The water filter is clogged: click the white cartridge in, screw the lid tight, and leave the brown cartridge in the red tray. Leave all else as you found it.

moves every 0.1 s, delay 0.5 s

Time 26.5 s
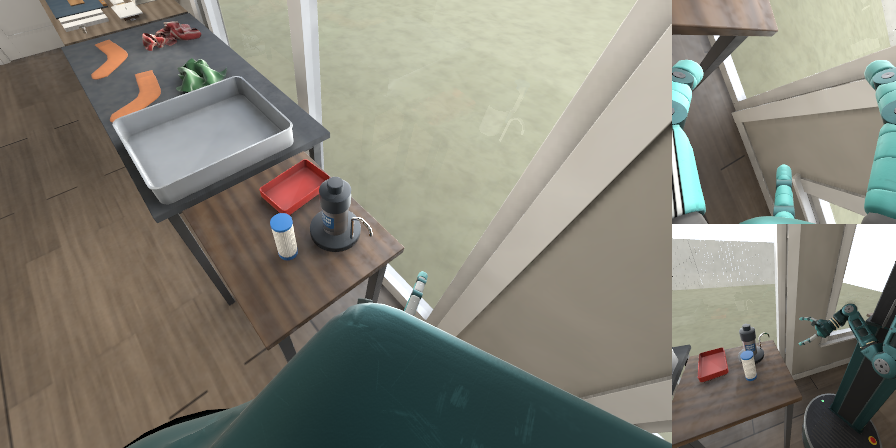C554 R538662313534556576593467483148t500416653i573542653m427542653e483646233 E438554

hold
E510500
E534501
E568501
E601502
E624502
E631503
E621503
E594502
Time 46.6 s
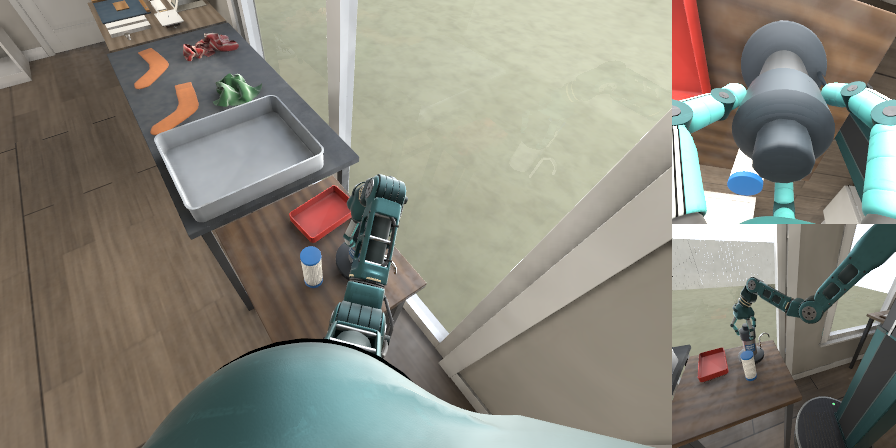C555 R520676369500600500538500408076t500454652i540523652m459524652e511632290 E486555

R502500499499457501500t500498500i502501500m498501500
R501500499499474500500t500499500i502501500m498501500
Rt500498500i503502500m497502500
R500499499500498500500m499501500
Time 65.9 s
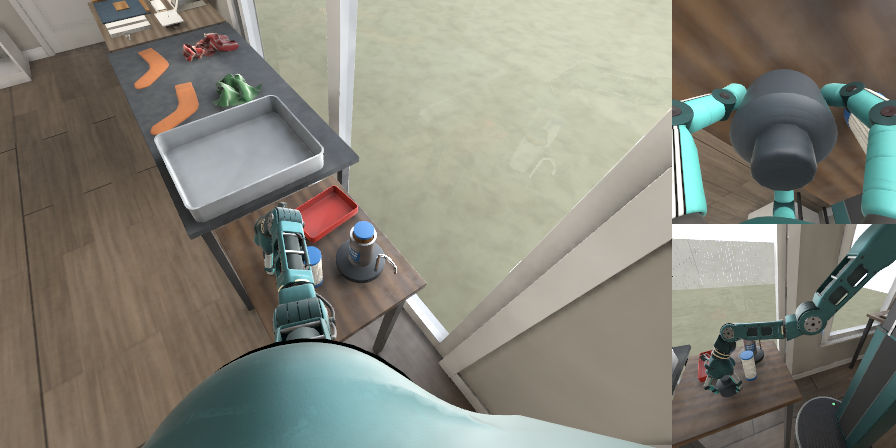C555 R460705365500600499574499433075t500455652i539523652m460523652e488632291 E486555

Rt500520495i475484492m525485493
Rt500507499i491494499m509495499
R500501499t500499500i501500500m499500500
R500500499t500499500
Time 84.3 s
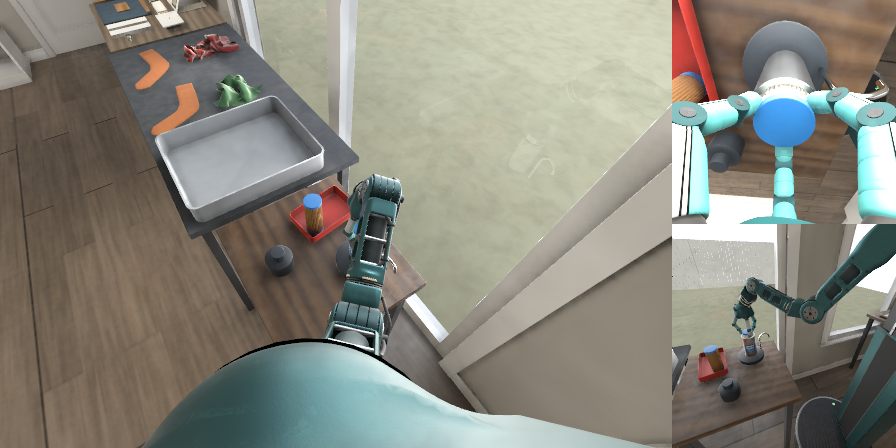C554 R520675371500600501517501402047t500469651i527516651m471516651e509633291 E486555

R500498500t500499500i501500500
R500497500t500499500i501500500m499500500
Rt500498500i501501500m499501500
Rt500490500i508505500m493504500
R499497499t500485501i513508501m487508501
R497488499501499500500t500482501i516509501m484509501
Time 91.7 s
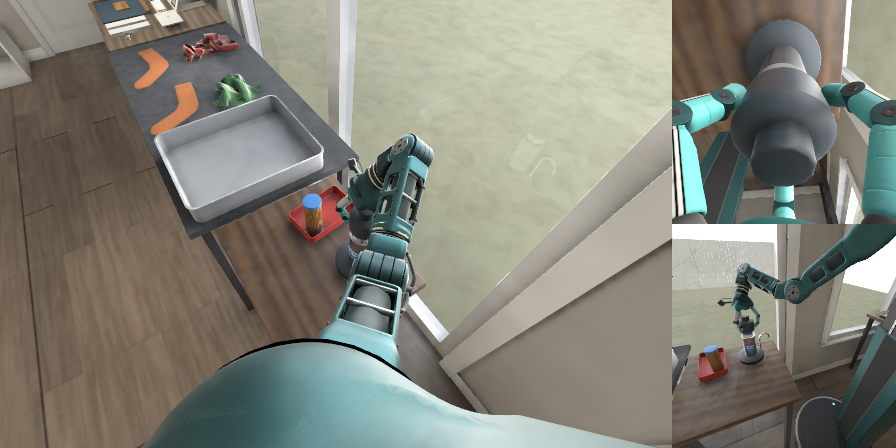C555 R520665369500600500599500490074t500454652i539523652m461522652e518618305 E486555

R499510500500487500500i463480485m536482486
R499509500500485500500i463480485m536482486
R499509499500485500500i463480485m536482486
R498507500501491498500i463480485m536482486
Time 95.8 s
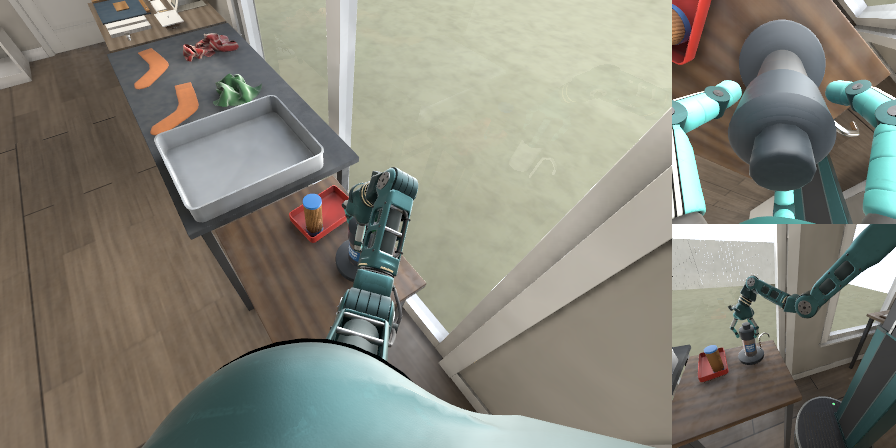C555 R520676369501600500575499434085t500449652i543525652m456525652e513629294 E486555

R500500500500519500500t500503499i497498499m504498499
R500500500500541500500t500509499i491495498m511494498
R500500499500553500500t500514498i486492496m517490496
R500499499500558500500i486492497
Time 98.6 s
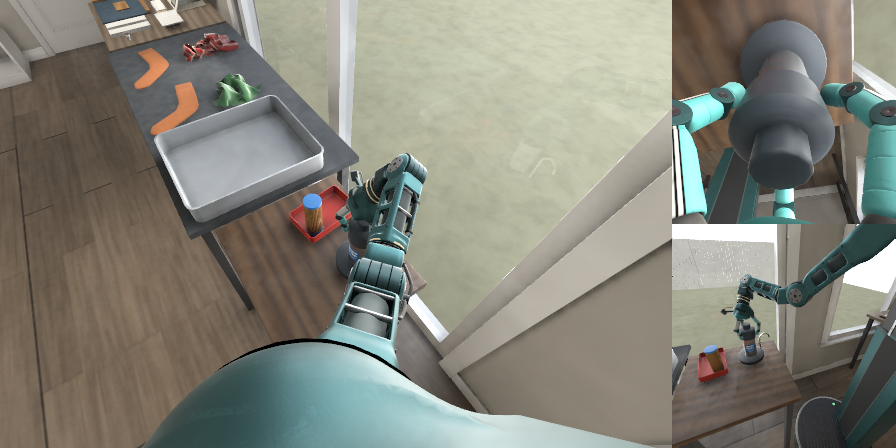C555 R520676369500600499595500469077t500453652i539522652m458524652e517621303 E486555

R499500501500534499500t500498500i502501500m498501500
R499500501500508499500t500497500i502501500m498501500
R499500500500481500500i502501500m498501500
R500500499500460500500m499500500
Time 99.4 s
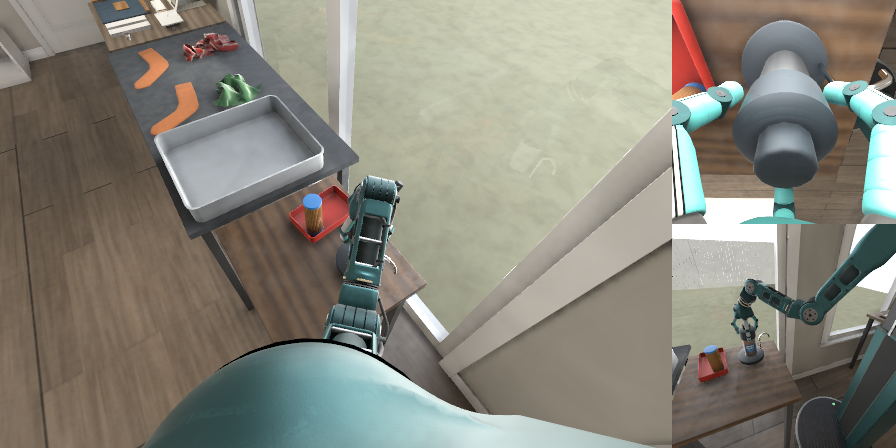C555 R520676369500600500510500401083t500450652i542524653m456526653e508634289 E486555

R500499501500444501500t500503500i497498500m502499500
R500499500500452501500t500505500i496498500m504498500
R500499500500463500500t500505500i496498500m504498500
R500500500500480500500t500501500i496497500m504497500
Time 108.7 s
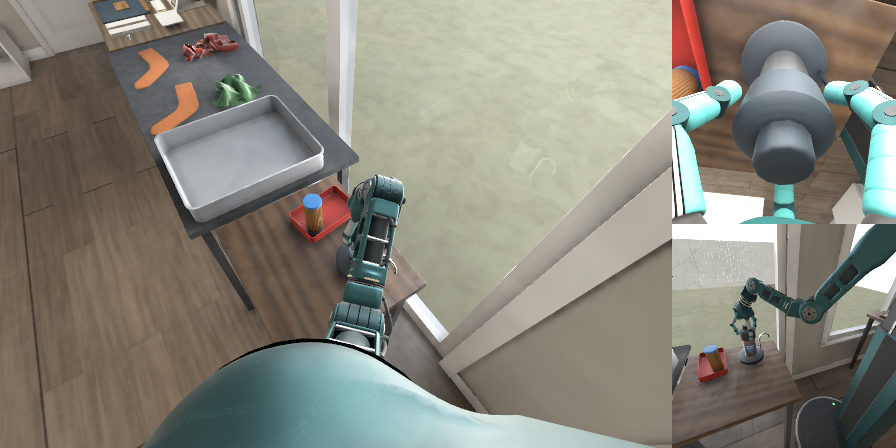C555 R520676369500600500533500406084t500449653i542524653m456525653e510632290 E486555

R500499500500465501500t500505500i496497500
R500499500500493500500t500501500i496498500m504497500
R500499500500520500500t500501500i499499500m501499500
R500500499500541500500t500506499i493496499m508496499
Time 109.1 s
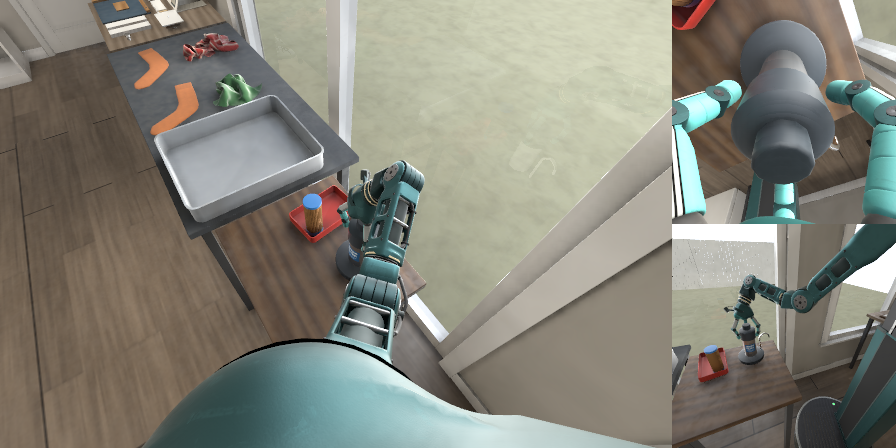C555 R520676369501600500592499460086t500449653i544525653m456526653e516624300 E486555

R500500499500552500500t500512498i488493497m514492497
R500500500500557500500t500514497i485491496m517490496
R499500500500558500500t500510499i489494498m512493498
R499499500500558500500t500503500i497498500m504498500
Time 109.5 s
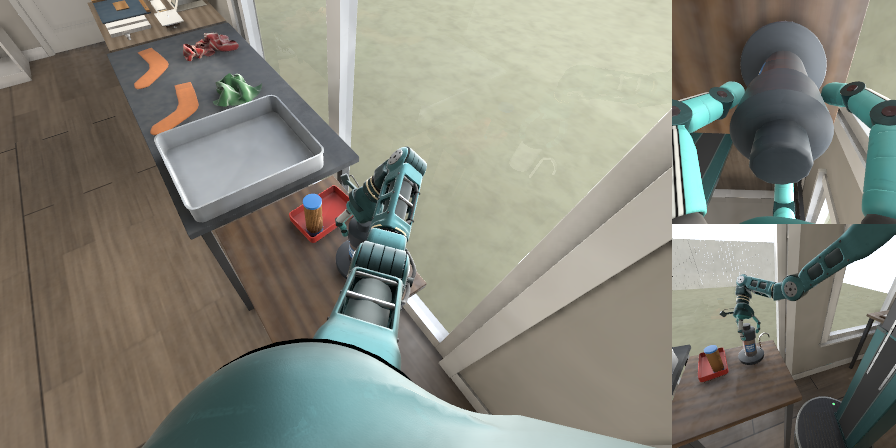C555 R520676369500600500600500506079t500452653i540523653m458524653e518616307 E486555

R499499500500556500500t500499500i501501500m499500500
R499500501500548499500t500498500i502501500m499501500
R499500501500535499500t500497500i502501500m498501500
R499500501500508499500t500497500i502501500m498501500
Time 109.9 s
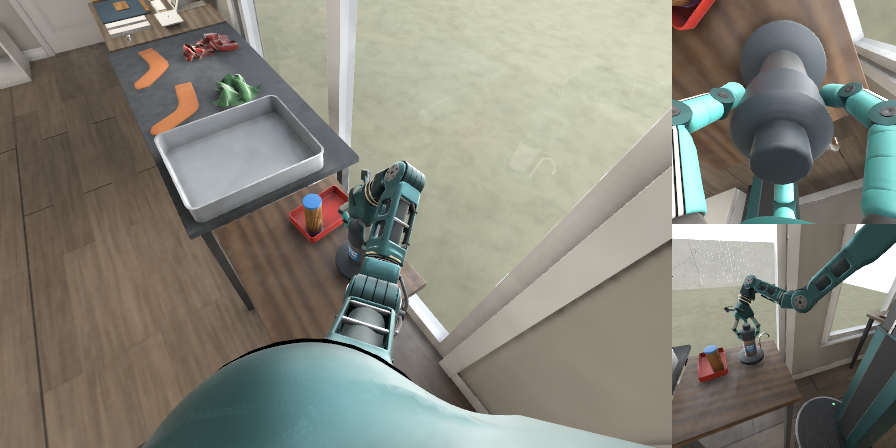C555 R520676369500600500582500442076t500453652i538522652m459524653e515627297 E486555

R500500500500481500500i502501500m498501500
R500500500500459500500m499501500
R501500500500448500500
R501500500500443500500i502501500
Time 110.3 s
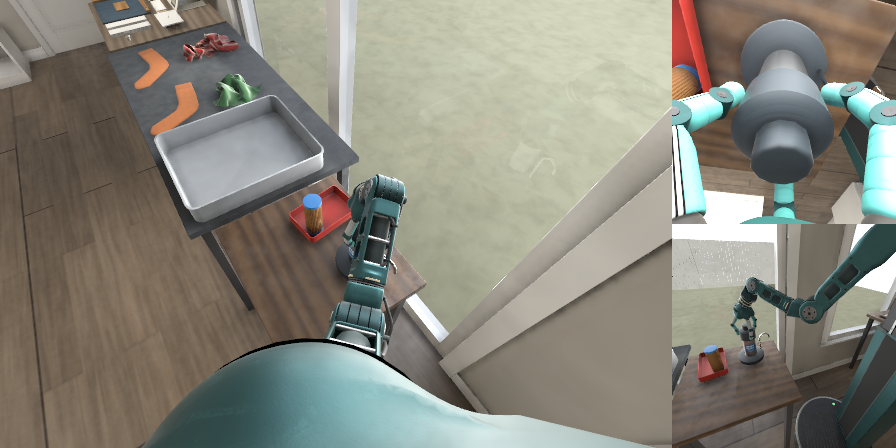C555 R520676369499600500517500402080t500452652i540523653m457525653e509633289 E486555

R500500500500442500500
R500500501500442501500
R500499501500444501500t500503500i497498500m502499500
R500499500500452501500t500505500i496498500m504498500
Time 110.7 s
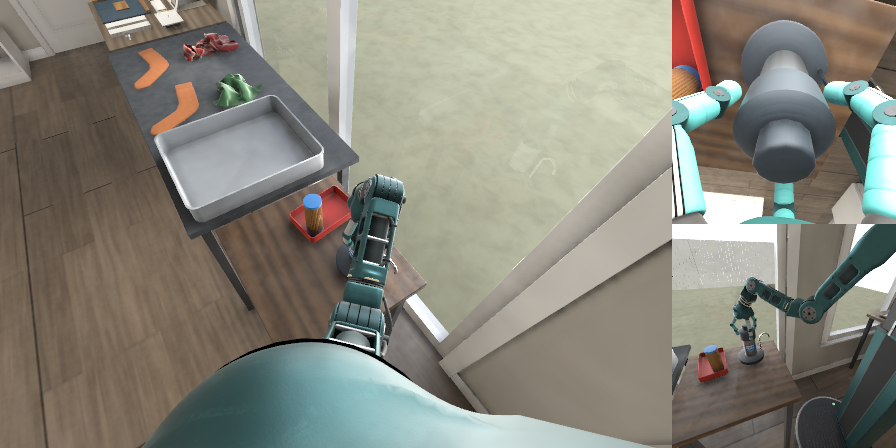C555 R520676369500600500533500406085t500449652i542524653m455526653e510632290 E486555

R500499500500465501500t500505500i496497500
R500500500500493500500t500499500i496498500m504497500
R500500500500520500500t500502500
R500500499500541500500t500508499i492496498m509495498
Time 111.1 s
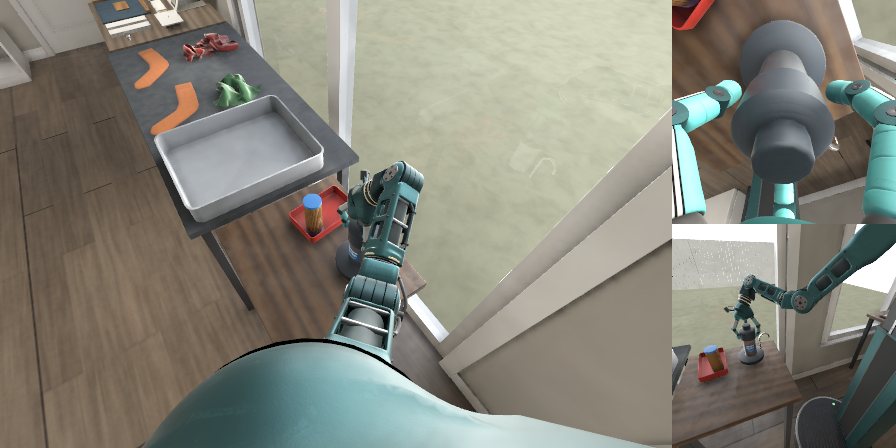C555 R520676369501600500592499460086t500449652i544525653m455526653e516624299 E486555

R500500499499552500500t500513498i487492497m515491497
R500500500500557500500t500514497i485491496m517490496
R499500500500558499500t500510499i489493498m512493498
R499499500500558499500t500503500i497498500m504498500
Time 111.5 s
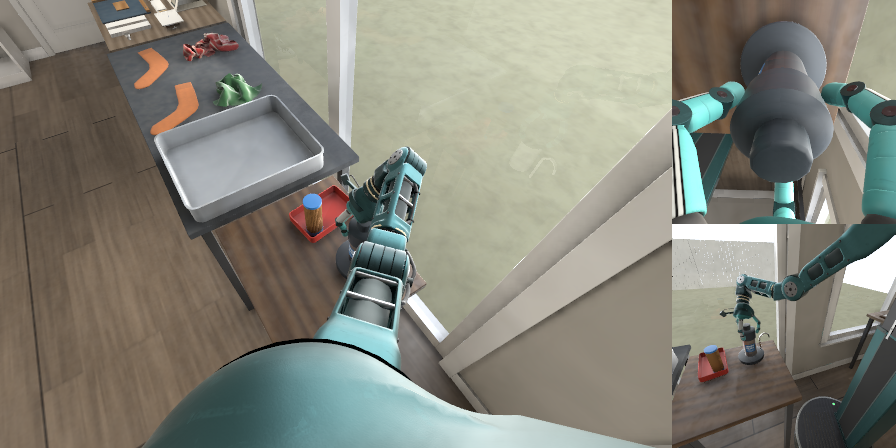C555 R520676369500600500600500506079t500451653i540523653m457525653e518616307 E486555

R499499500500556500500t500499500i501501500m499500500
R499499501501548500500t500498500i501501500m499501500
R499500501501535499500t500497500i502501500m498501500
R499500500500508499500t500497500i502501500m498501500
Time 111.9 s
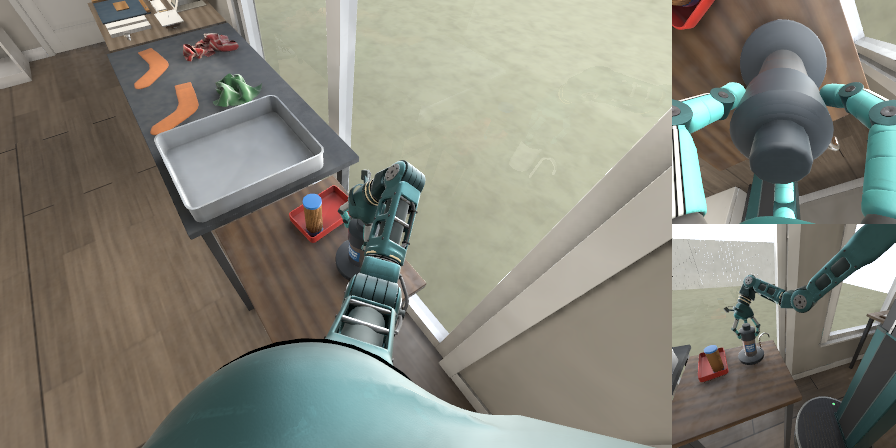C555 R520676369500600499582500442076t500453652i538522652m459524653e515627297 E486555

R500500500500481500500m498501500
R500500500500459500500m499500500
R501501500500447500500i501501500
R501500500500443500500i502501500
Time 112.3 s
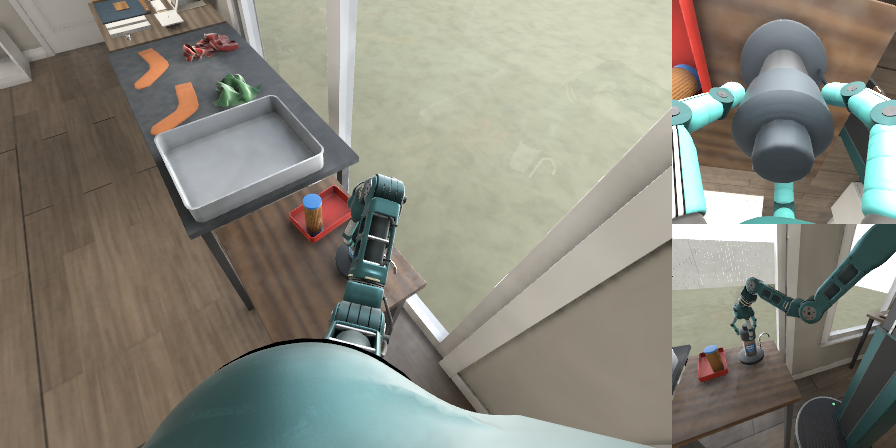C555 R520676369499600500517500402080t500452652i540523652m457525653e509633289 E486555

R500499500500442501500
R500499500500442501500
R500500501500444500500t500503500i497498500m502499500
R500500501500452500500t500505500i496498500m504498500
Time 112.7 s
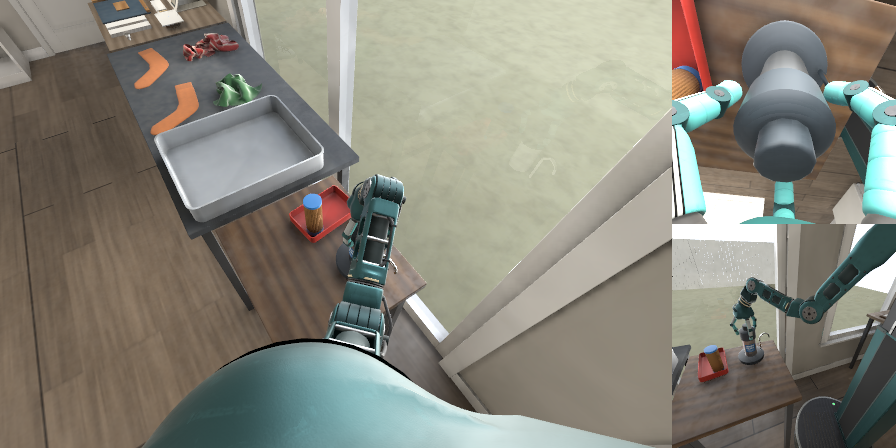C555 R520676369500600500533500406084t500449652i542524652m455526653e510633290 E486555

R499499500500463501500t500505500i496497500m504498500
R500499500499479501500t500499500i496498500m504497500
Rt500501500i499499500m502499500
Rt500506499i493496499m507496499
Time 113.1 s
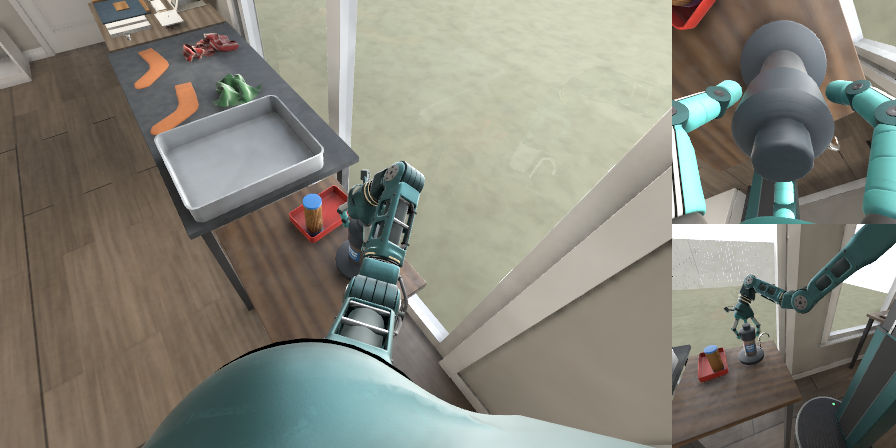C555 R520676369500600500592500460086t500449652i544525652m455526653e516624299 E486555

Rt500512498i487493497m513492497
Rt500514497i484490496m516490496
Rt500513498
hold
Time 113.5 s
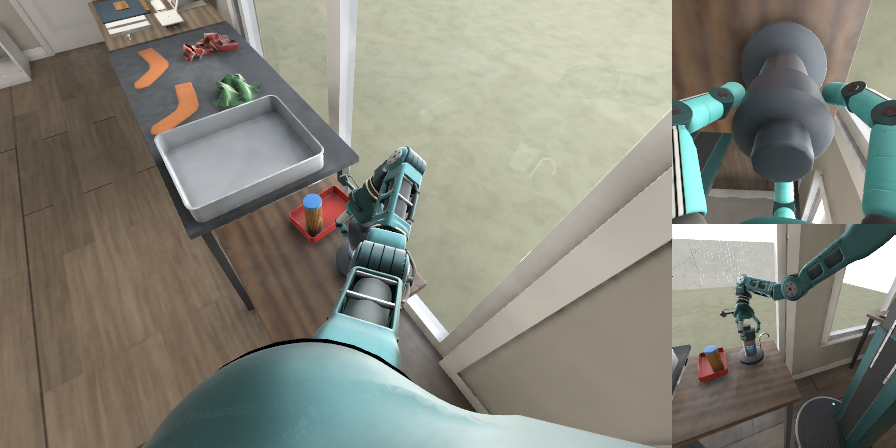C555 R520676369499600500599501513079t500452653i540523653m458524653e518614308 E486555

R501499500
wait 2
R501499500500513499500
R501499500500528499500
R501499500500543500500
R501499500501553500500
R501499500501557499500
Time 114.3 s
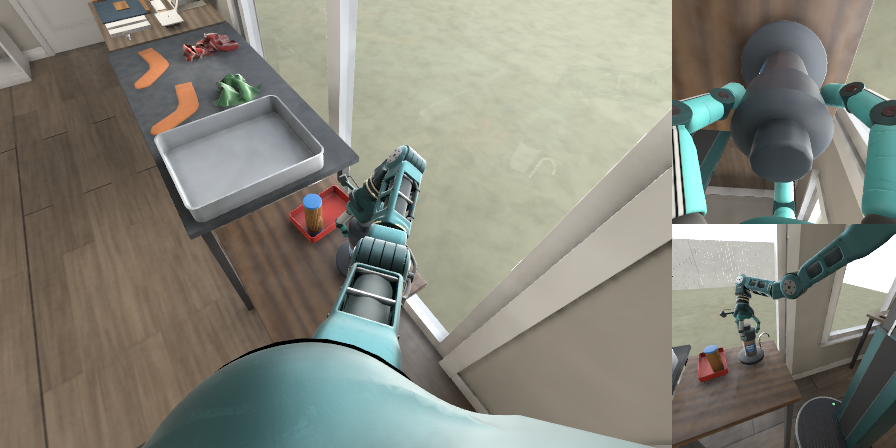C555 R520676369499600500599501514076t500453652i539523652m459523652e519614309 E486555

R501499500500558499500t500510499i489493498m512493498
R500499501500558500500t500503500i496498500m504498500
R500499501500556500500t500499500i501500500m499500500
R500499501500548500500t500498500i501501500
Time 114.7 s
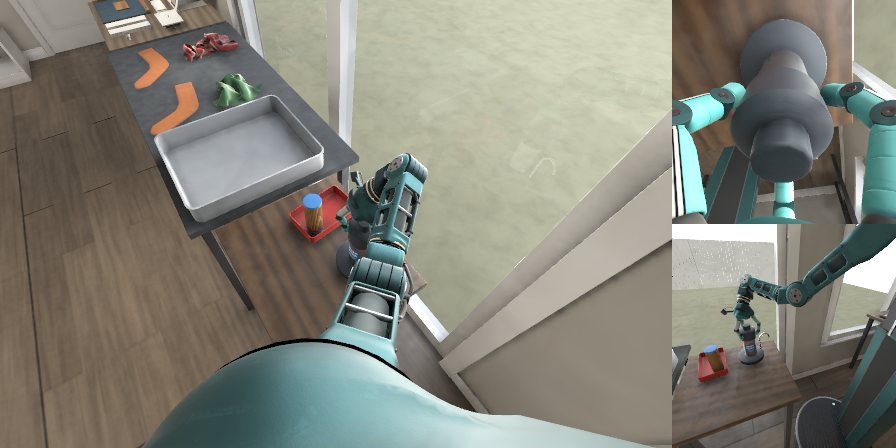C555 R520676369500600499595500470076t500453652i539522652m459523652e518620303 E486555

R500499501500534499500t500498500i501501500m499500500
R499500500500507499500t500497500i502501500m499500500
R499501500500480500500i502501500m499501500
R500501500500459500500i502501500
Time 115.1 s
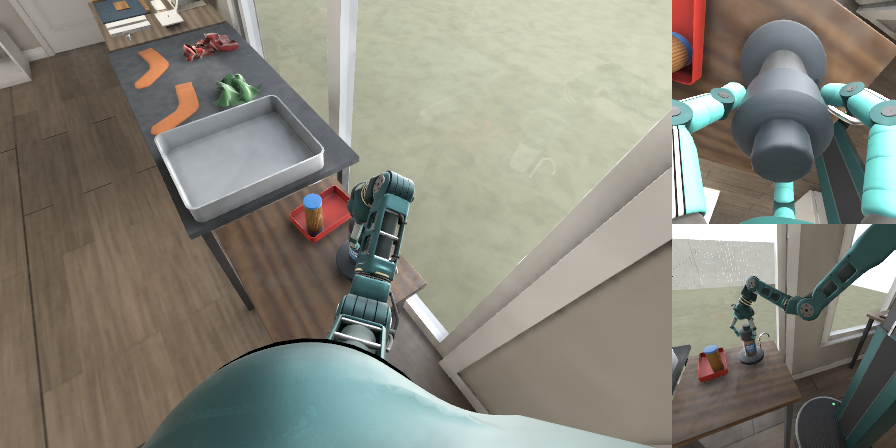C555 R521676369500600500542500409078t500453652i540523653m458524653e512631292 E486555

R501501500500448500500
R501500500500443500500i502501500
R500500500500442501500
R499500500500442501500
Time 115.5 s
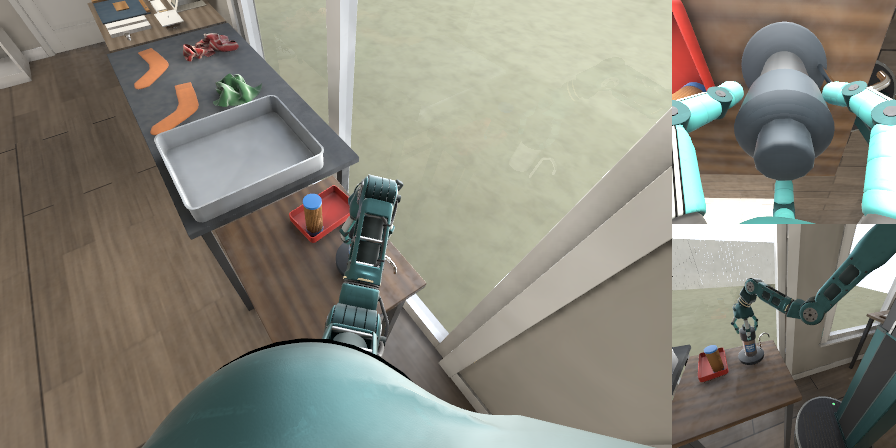C555 R521675369500600500512500401083t500450652i542524653m456525653e508633289 E486555

R499499500500443501500t500503500i497498500m502499500
R500499501500451501500t500505500i496498500m504498500
R500499501500464500500t500505500i496497500
R500500500499493500500t500501500i496498500m504497500
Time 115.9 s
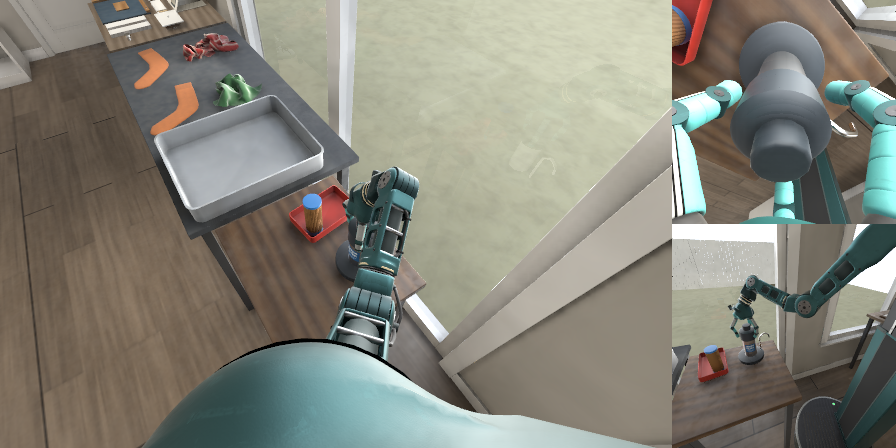C555 R521676369501600500575499434085t500449652i543525653m455526653e513629294 E486555

R501500499499520500500t500502500m503499500
R501500499500542500500t500507499i492496498m509495498
R500500499500553499500t500513498i487493497m514492497
R500500500500557500500t500514497i486492496m516491496
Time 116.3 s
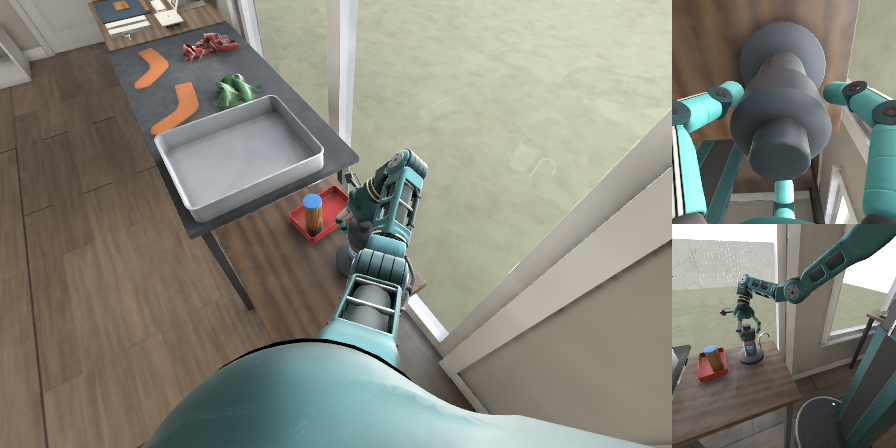C555 R520676369500600501600500503081t500451653i541524653m457525653e518618305 E486555

R499500500500557500500t500510499i490494498m512493498
R499499500500558500500t500503500i497498500m504498500
R499499501501557499500t500499500i501501500m499500500
R499499501501549499500t500498500i502501500m499501500
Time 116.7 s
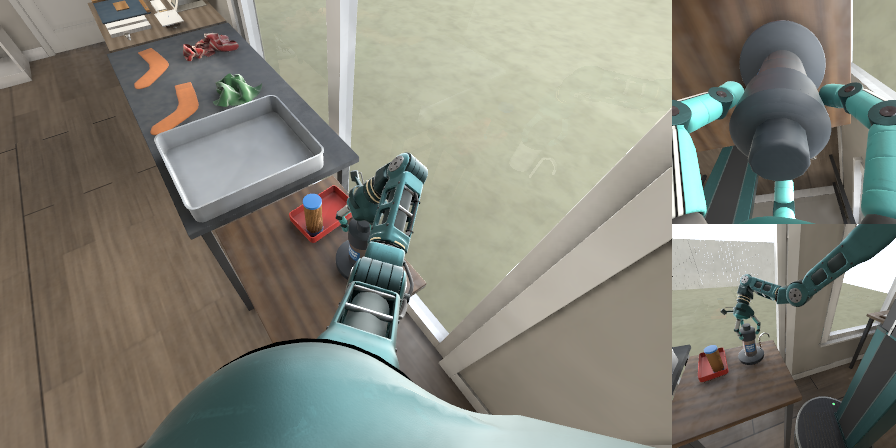C555 R520676369500600500595500470077t500452652i538522652m459524653e517620303 E486555

R499499502501535499500t500497500i502501500m499501500
R499500501500508500500t500496500i502501500m499501500
R500501500499481500500t500498500i502501500
R501501500499460500500
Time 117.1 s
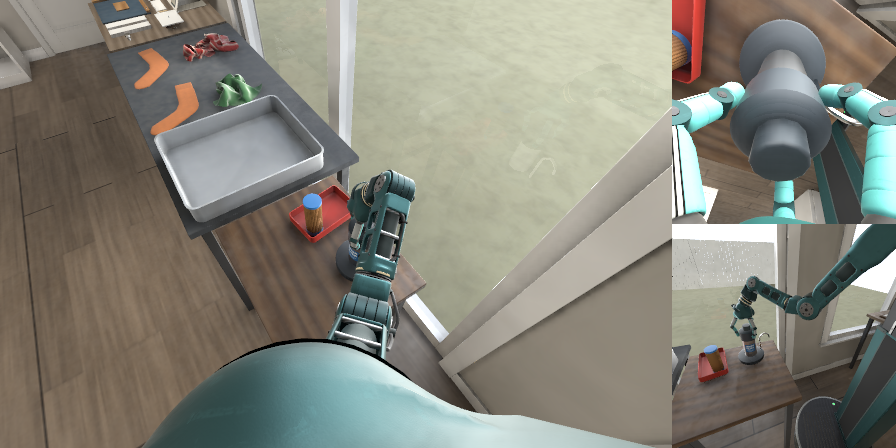C555 R521676369499600499543500410077t500452652i538522652m458524653e512631292 E486555

R500500500500448500500
R500500500501443500500i503502500
R500500500500442500500
R500500501500442501500
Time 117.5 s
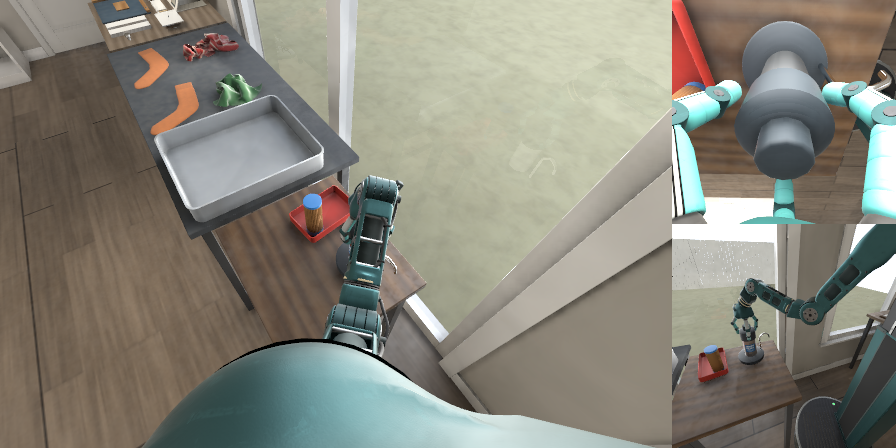C555 R521676369500600500511500401084t500448652i541524652m456526653e508634289 E486555

R500499501500444501500t500503500i497498500m502499500
R500499500500452501500t500505500i496497500m504498500
R500499500500463500500t500505500
R500499500500479500500t500500501i496498500m504497500
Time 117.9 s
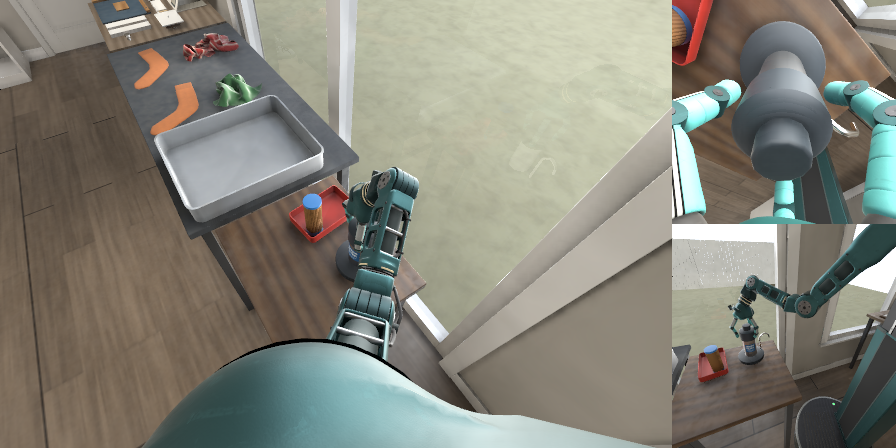C555 R520676369501600500575500434085t500448652i543525652m456526653e513629294 E486555

Rt500501500i499499500m501499500
R500500499499499500500t500506499i494496499m507496499
R500500500t500512498i488493498m513493498
Rt500514497i484491496m516491496
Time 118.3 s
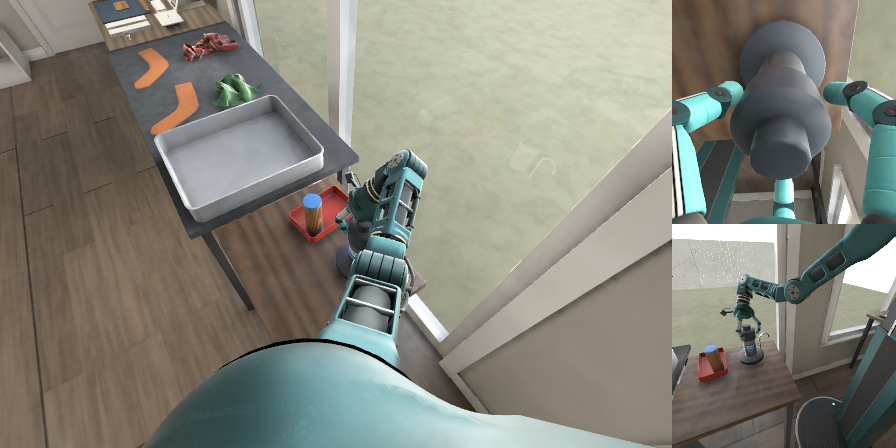C555 R520676369500600500600500502081t500451652i541524652m457525653e518618305 E486555

hold
R500499500500502500500t500513498i486492497
R500499500500513500500
R501500500500527500500
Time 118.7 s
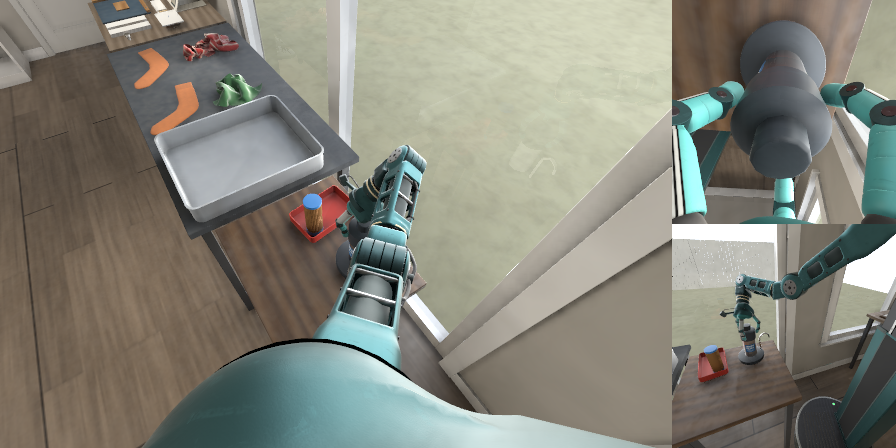C555 R520676369500600500599500514077t500452653i539522652m459524653e518614309 E486555

R501500500500542500500
R500500500500553500500
R500500500500557499500
R500500500500557499500t500510499i490494498m512493498
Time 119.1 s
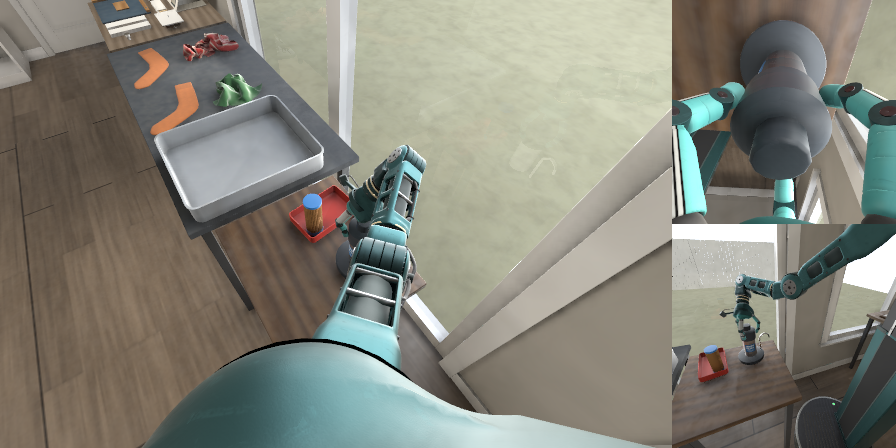C555 R520676369500600500599500511075t500452652i538522652m460523653e518614309 E486555

R500500501500558500500t500503500i496498500m504498500
R500499501501556500500t500499500i501500500m499500500
R499499502501548500500t500498500i501501500
R499500502500535500500t500498500i502501500m499500500
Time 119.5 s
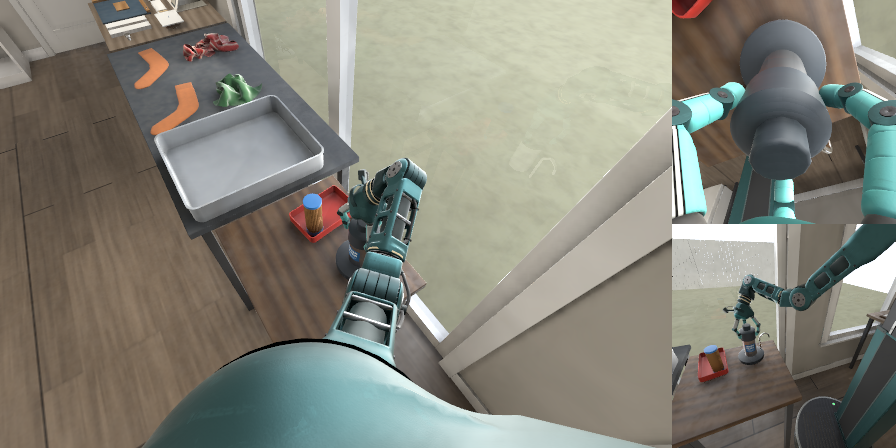C555 R521676369500600499587500450075t500452652i538522652m459523653e517624300 E486555

R499501501500509500500t500497500i502501500m499500500
R500501500500483499500i502501500m499501500
R500501500499463499500t500499500
R500500500499451500500
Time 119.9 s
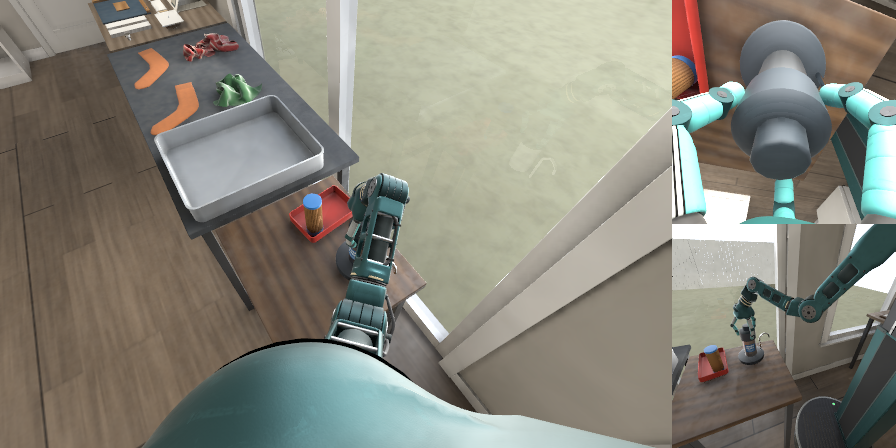C555 R521676369500600500524500403079t500452652i539522652m457525653e511632290 E486555

R500500500500446500500i503502500
R501500500500445501500
R501500500500445501500i502501500
R500499500500445501500
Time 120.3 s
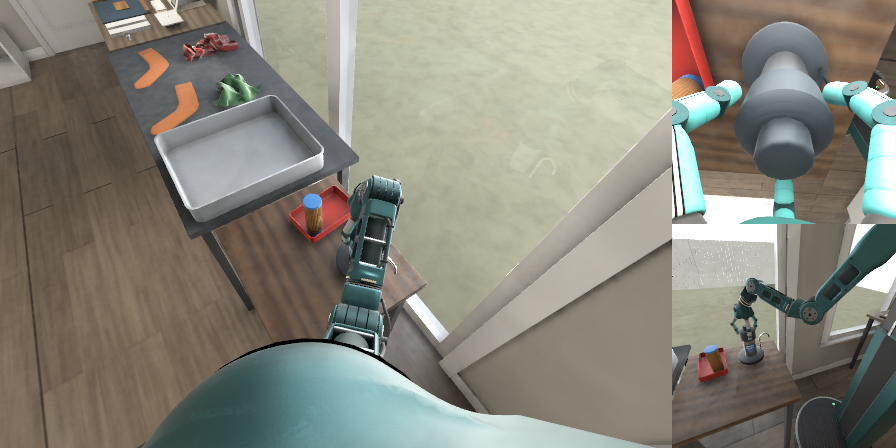C555 R521676369500600501522500402084t500449652i541524652m456526653e509633289 E486555

R500500500500446500500
R500500501500448500500t500503500i498499500m502499500
R499499500499455500500t500505500i496497500m504498500
R499499500499466500500t500501500
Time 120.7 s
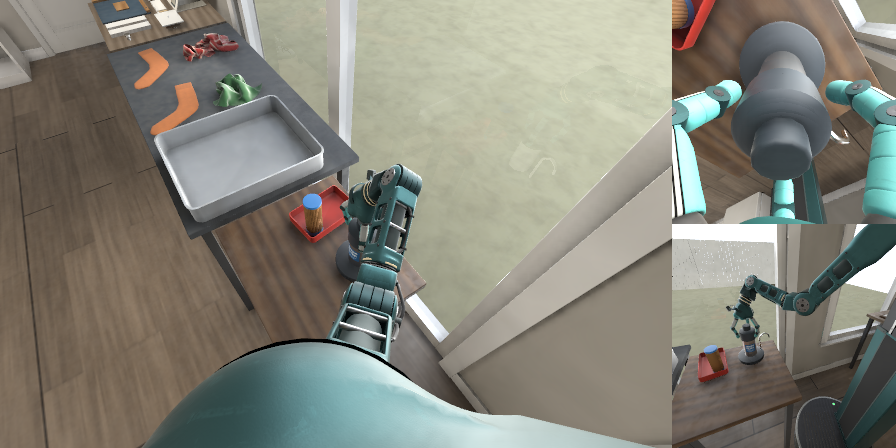C555 R521676369500600500584500445086t500449652i544525652m455526653e514628296 E486555

R500499499500481500500t500499500i496498500m504497500
Rt500499500i497498500m500500499
Rt500506499i495497499m506497498
Rt500511499i488493498m512493498
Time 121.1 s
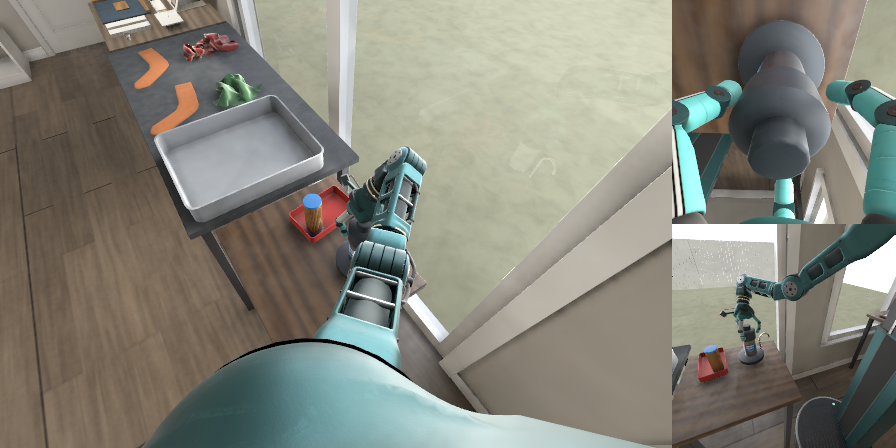C555 R521676369500600501598500518084t500449652i543525652m456525653e518615308 E486555

R500500501500502500500t500517497i481489495m519489496
R500500501500512500500t500526493i469482488m531482489
R500500500500523500500t500533490i461478482m539478483
R500500500500534500500t500533490
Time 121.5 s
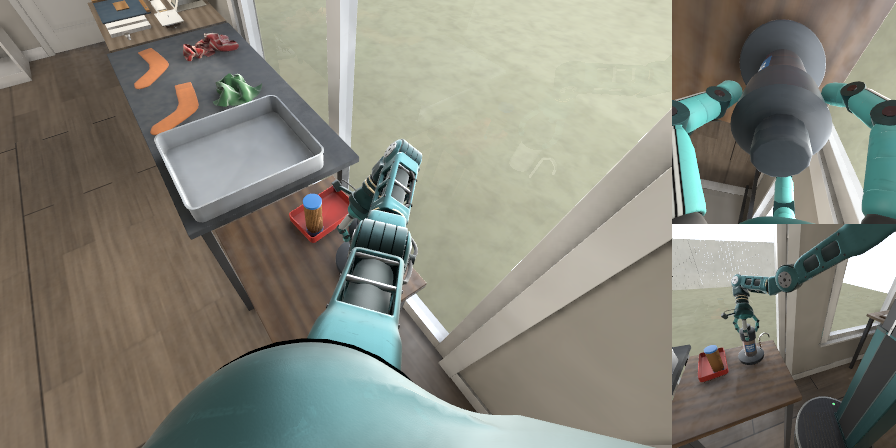C555 R520676369500600500591500541080t500450652i540523653m459524653e518608313 E486555

R500499500500539500500m539478483
R500499500500537500500
R500499501501531500500
R500499501501524500500
